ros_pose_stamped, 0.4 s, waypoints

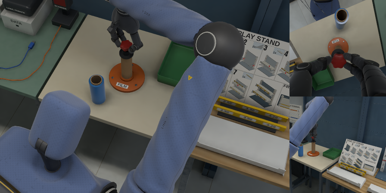R 606 200 221, 0 0 -100, 11 99 0, 33, tips 0 -29 176, 15 25 177, -15 28 177. Camera -167 -453 1445, 44 31 -84, 62 -79 2
pose: {position: {x: 0.6059, y: 0.1995, z: 0.2206}, orientation: {x: -0.056, y: -0.998, z: 0.001, w: 0.002}}
gripper: {position: 0.0331}
thumb: {thumb_x: 0.0000, thumb_y: -0.0291, thumb_z: 0.1760}
index: {index_x: 0.0152, index_y: 0.0249, index_z: 0.1769}
middle: {middle_x: -0.0152, middle_y: 0.0281, middle_z: 0.1775}

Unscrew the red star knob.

pose: {position: {x: 0.6090, y: 0.2021, z: 0.2206}, orientation: {x: 0.345, y: -0.939, z: -0.003, w: -0.001}}
gripper: {position: 0.0187}
thumb: {thumb_x: 0.0000, thumb_y: -0.0075, thumb_z: 0.1687}
index: {index_x: 0.0152, index_y: 0.0122, index_z: 0.1729}
middle: {middle_x: -0.0152, middle_y: 0.0111, middle_z: 0.1725}
